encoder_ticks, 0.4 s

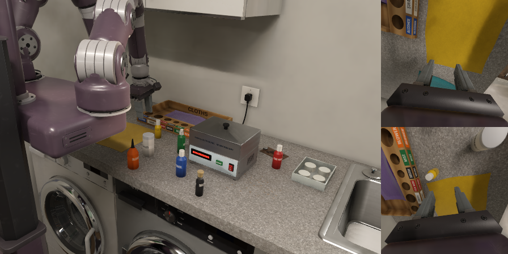R joints -32 55 -2 101 -11 20 -53, 451 40 120, 12 0 -99, -99 -9 -12, 49. L joints 4 22 45 94 -1 11 92, 433 216 122, 13 1 -99, -99 -8 -14, 50. Torso joints 898. Base. Camera -429 -779 579, 76 51 -40, 57 -82 5
1681,2670,2031,3195,1921,2280,1448,49,2094,2300,2557,3115,2039,2178,3090,50,898,0,0,2048

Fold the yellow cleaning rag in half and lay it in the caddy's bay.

1658,2739,2039,3142,2004,2296,1384,49,2129,2368,2575,3088,2041,2170,3064,50,898,0,0,2048
